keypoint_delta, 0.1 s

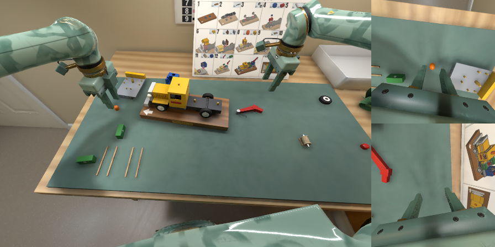R 322 385 465, 0 100 0, -4 0 100, 57. L -253 384 366, 0 100 1, 18 -1 98, 34. Base. Head -10 55. Camera 436, 0 82 57, 100 0 0

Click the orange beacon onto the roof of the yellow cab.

R500500500 L502520498499501500499500500 B500500500
